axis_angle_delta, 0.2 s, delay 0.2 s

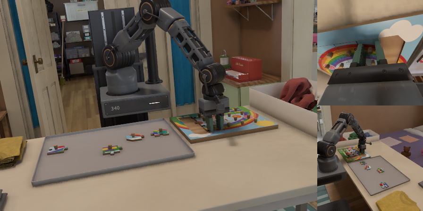R 498 286 30, 0 0 -100, 6 -100 0, 27. Base. Camera 1554 -85 424, -95 16 -26, 19 98 -9

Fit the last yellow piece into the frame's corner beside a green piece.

position: 0.3 -5.2 3.6; rotation: -0.01 0.17 -0.98 0.5
base: 0.0 0.0 0.0
